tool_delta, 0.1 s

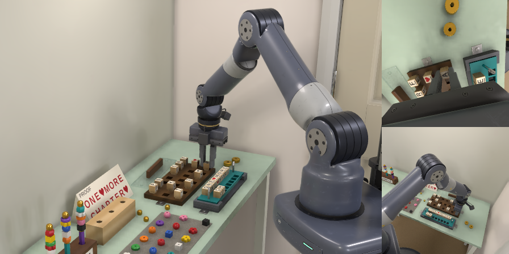R 66 799 1824, -1 100 0, 92 0 -40, 19. Base. Camera 836, 1 35 94, 100 -2 0

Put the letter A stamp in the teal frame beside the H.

R500500499500500500481 B500500500
